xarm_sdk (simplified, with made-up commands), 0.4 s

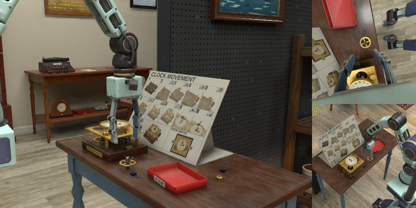R 448 38 103, 1 0 -100, -100 -8 -1, 70. Base. Camera -32 -847 395, 55 81 -19, 83 -56 1
arm.set_servo_cartesian([448.5, 38.2, 102.6, -179.5, -0.2, -85.5])
arm.set_gripper_position(429)
base.move(0.0, 0.0, 0.0)

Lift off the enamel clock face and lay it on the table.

arm.set_servo_cartesian([471.0, 129.2, 139.7, -179.4, 0.2, -85.5])
arm.set_gripper_position(718)
base.move(-0.1, -0.1, 0.0)
